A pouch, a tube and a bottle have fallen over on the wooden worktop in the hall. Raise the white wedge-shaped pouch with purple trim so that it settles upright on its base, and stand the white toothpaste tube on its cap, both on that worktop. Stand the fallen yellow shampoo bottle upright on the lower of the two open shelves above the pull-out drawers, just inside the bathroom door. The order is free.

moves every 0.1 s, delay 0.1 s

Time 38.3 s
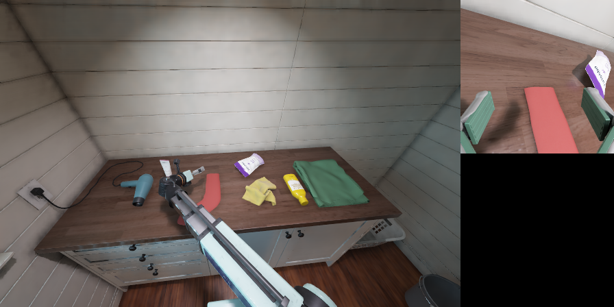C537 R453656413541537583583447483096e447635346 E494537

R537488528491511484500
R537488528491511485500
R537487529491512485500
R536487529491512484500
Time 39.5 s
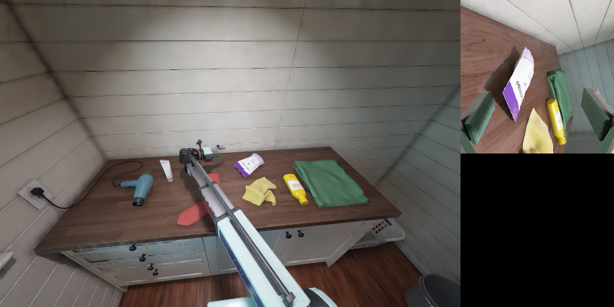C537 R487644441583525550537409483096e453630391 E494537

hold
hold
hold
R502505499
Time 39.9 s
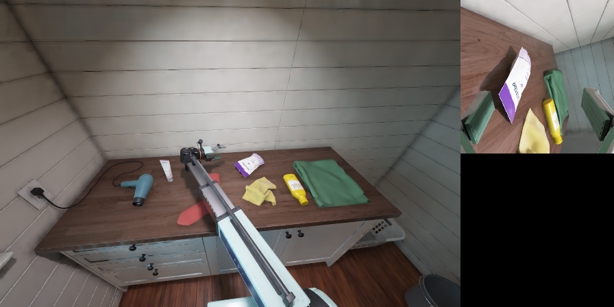C537 R488644442584524548536408483096e453630393 E494537

R505511498500499500460
R511522497500499500460
R517531496500499501460
R522541494
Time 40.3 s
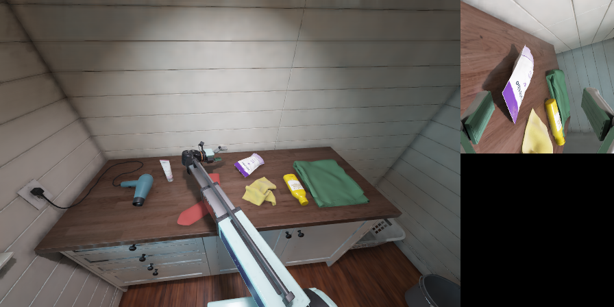C537 R491649441584524549536408483093e455634392 E494537

R525547494500499501460
R527546496500499500471
R528541500
R529531505
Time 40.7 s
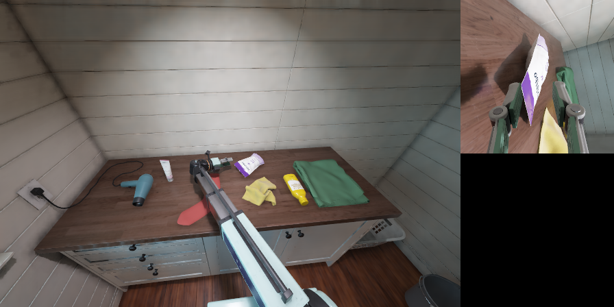C537 R500665440583524550536408483035e463647390 E494537

R528523509499499501500
R525514511
R520509510
R513504508500500500500
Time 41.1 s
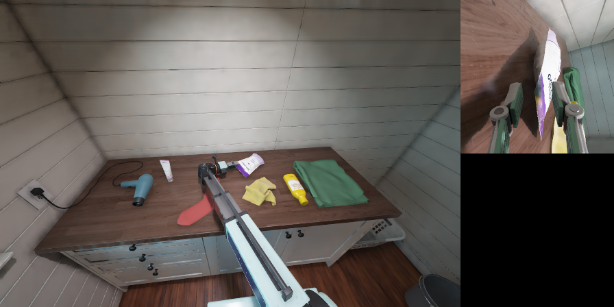C537 R510673443583525551537408484034e474655392 E494537

R508502505
hold
hold
hold
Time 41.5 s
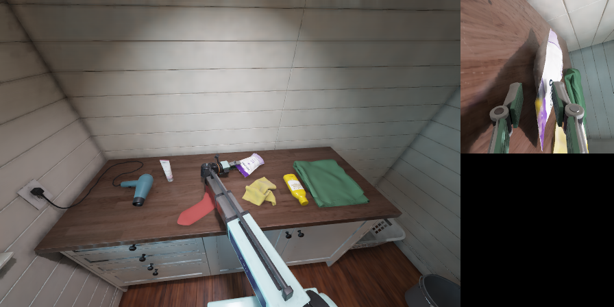C537 R512674444583524550537408484034e475656393 E494537

R500500500500500500466
hold
hold
hold
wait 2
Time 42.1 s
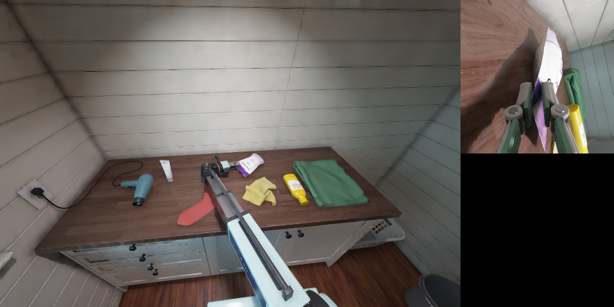C537 R512673445583523550536408483009e475656394 E494537

hold
hold
hold
R500498501
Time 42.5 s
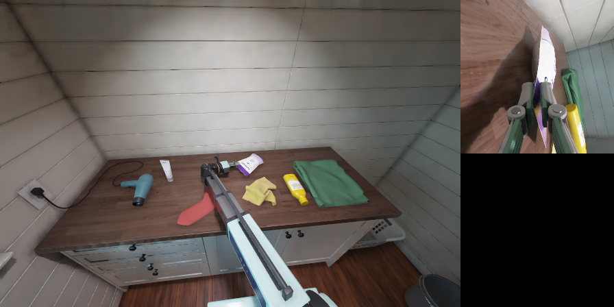C537 R512673444584522550535408483007e475656394 E494537

R500493501
R500485501
R501478501499500503500
R502472503500503505500
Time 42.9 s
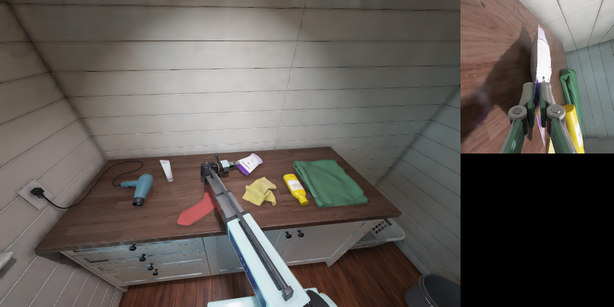C537 R512671445583523550535408483004e475654394 E494537

R503470504502506506500
R504472507504510508500
R506476510505513510500
R507479512506515511500
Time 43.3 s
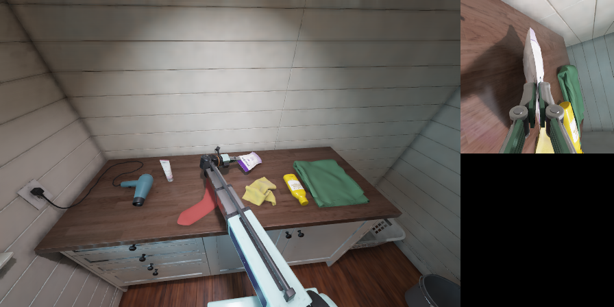C537 R513660446585530544542412478003e475640400 E494537

R507480513506517512500
R507481512506517513500
R508481512506517513500
R510481511506517513500
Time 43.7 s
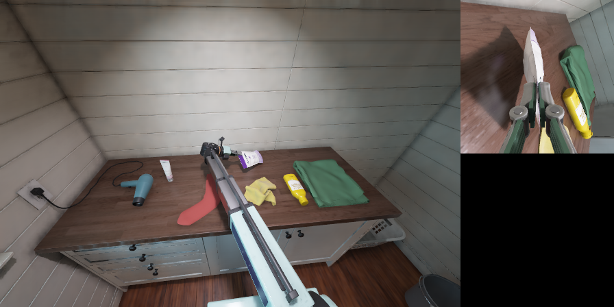C537 R515654450587540530549420465003e476631410 E494537

R511481511506517513500
R512480511506517514500
R513480510506517514500
R513481509506517513500
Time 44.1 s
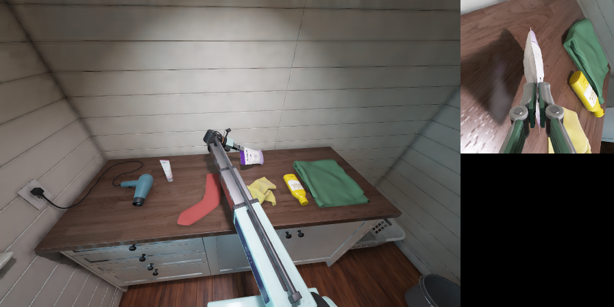C537 R519647454583553516553432449003e480618422 E494537

R513482509506518513500
R514483508506518513500
R515483507506517514500
R516484506506517514500
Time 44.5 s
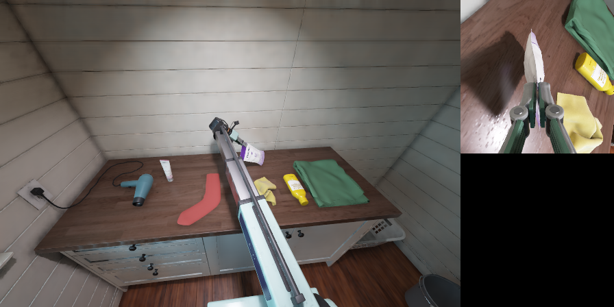C537 R525640458574568501550447431003e491603434 E494537

R516485506506517514500
R516486505505517514500
R516488504505517514500
R516489503505517514500
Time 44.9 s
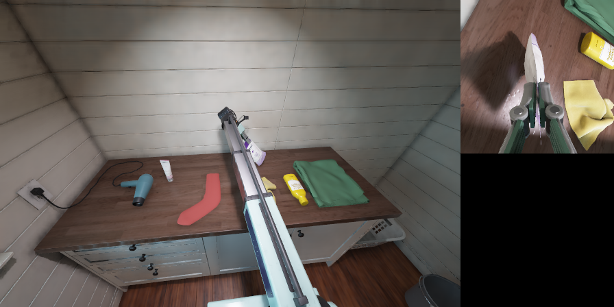C537 R530635460559580492542461418003e503592441 E494537

R517490502506517513500
R517491502506517513500
R517492501506517514500
R517494501505518514500
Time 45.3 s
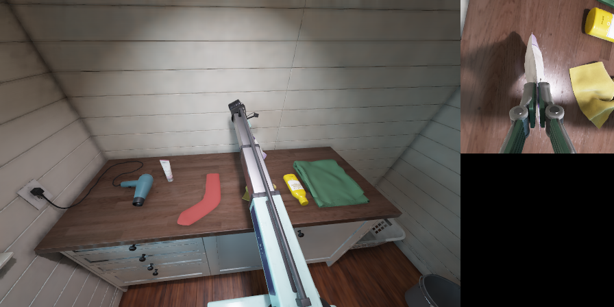C537 R535632461545589488531472409003e513587443 E494537

R517495500505517514500
R517496499506517514500
R517498497506517514500
R516500497506517514500
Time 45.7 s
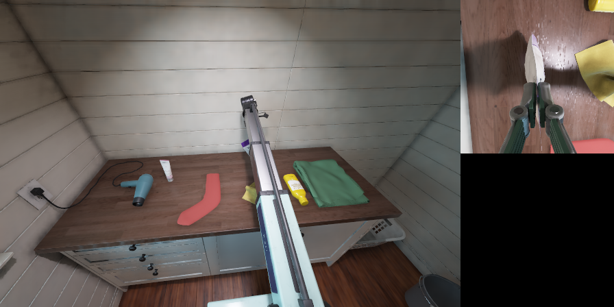C537 R542630461523596487512484402003e532581443 E494537

R516502497506517514500
R516503496506517514500
R515504495505517514500
R515506495505518514500
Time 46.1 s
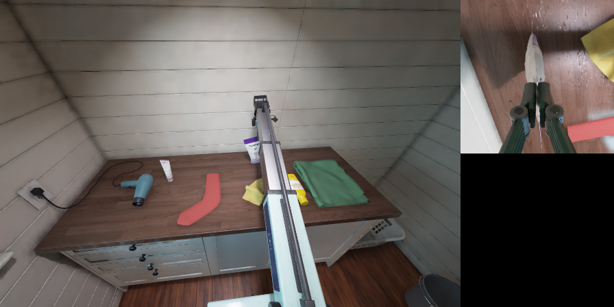C537 R547630460505599491496491400003e544580441 E494537

R513509495505517514500
R513511494506517514500
R512511494506516513500
R511509494505514511500
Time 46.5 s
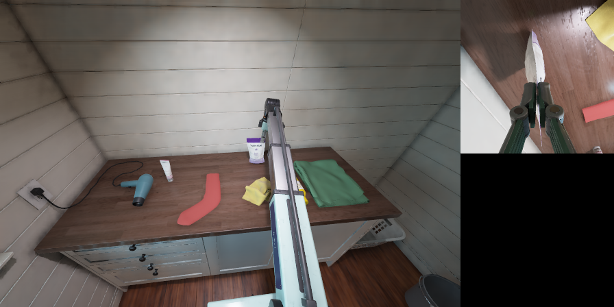C537 R552633458487599498476495403003e558583435 E494537

R509507496504511509500
R506504497502507506500
R503502499501504504500
R501500500501502502500
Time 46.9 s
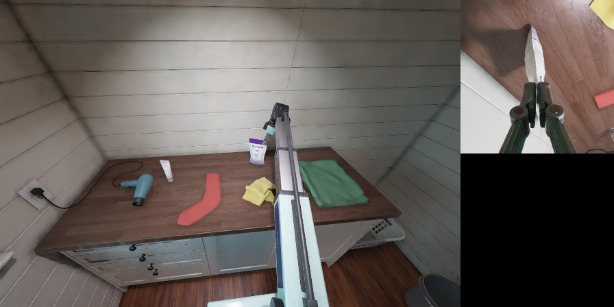C537 R556636456475597506462496408003e567587428 E494537

R500500500
hold
hold
R501500499500500501500
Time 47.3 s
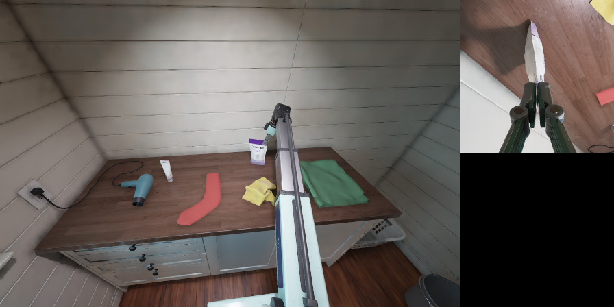C537 R556636456474596507461496408003e567587428 E494537

R503500498501500502500
R505501497502500503500
R507502496503500504500
R508502495503500505500
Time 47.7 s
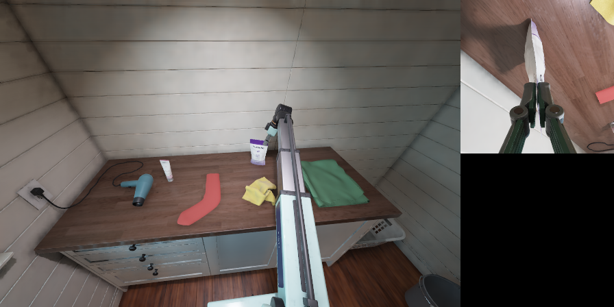C537 R557637455471595509461497408003e570588426 E494537

R508502495502500505500
R505501497
R502501499501500502500
R501500500
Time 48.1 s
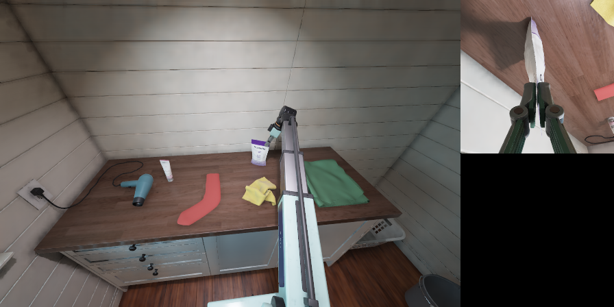C537 R559637454467594511461497408003e573590424 E494537

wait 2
R500500500
R500502500
R500505500
R500507500
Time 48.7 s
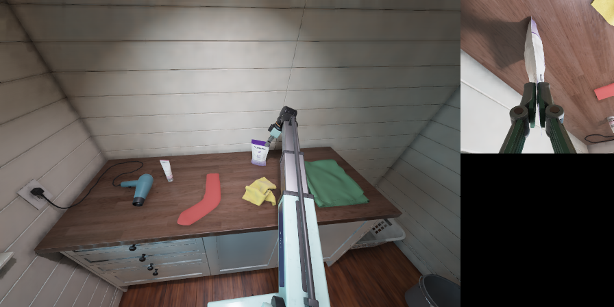C537 R559638454466593511461497408003e574590424 E494537

R500498500
hold
hold
hold
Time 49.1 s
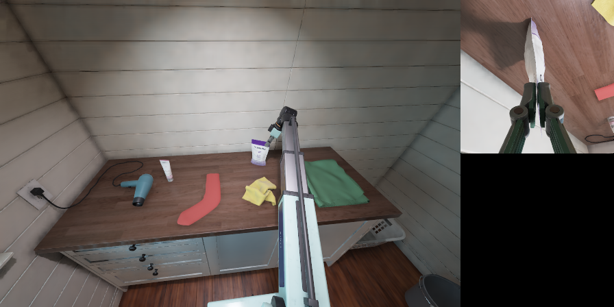C537 R559638454466593511461497408003e574590424 E494537

hold
hold
R500500500500500500534
hold
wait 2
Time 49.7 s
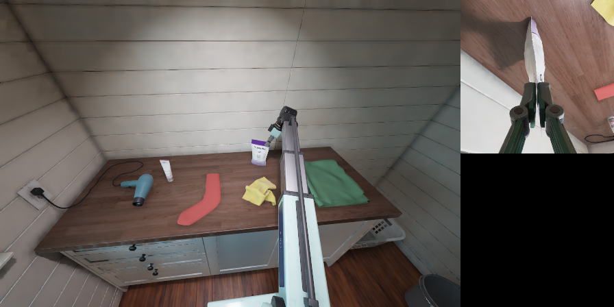C537 R559637454466593511461497408003e574590424 E494537

hold
hold
R501498500
R502493499
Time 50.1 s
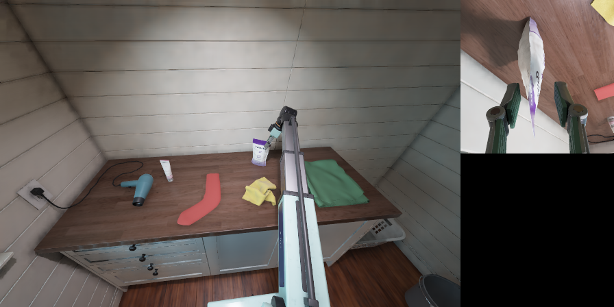C537 R559638454466593511461497408040e574590424 E494537

R505484498
R509474497
R512467496
R513464496
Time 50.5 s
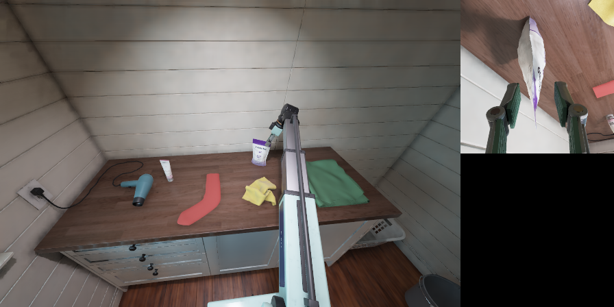C537 R561633453466593511461497408040e575586423 E494537

R511469496
R508477497
R505487498
hold
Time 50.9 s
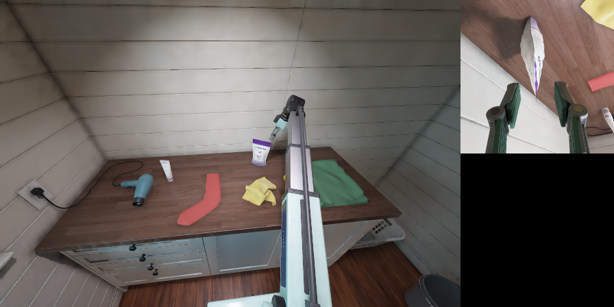C537 R565622452466593511461497408040e579576422 E494537

hold
hold
R503502497500502500500
R507505491500505499540
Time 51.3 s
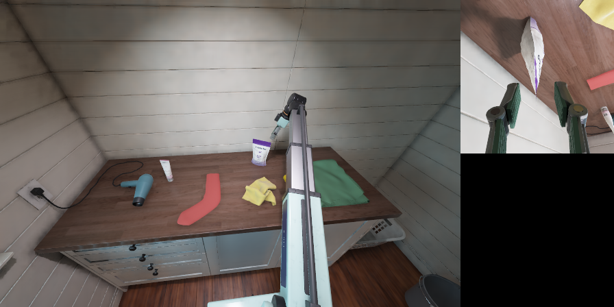C537 R566620452466593511461497408040e579574422 E494537

R515509482501509499540
R522513472501513499540
R528518463502517499540
R531521456502519498539
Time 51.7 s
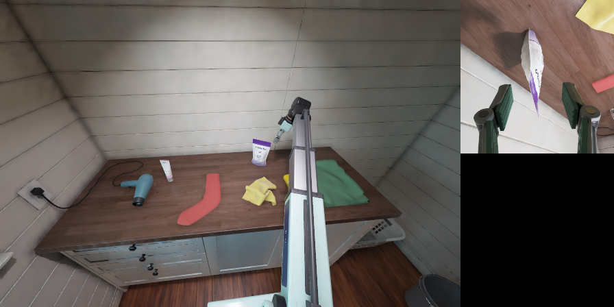C537 R573624443469594517448498415079e584579410 E494537

R531524452502521498500
R530526451501521498500
R529528450501521499500
R528530450501521499500
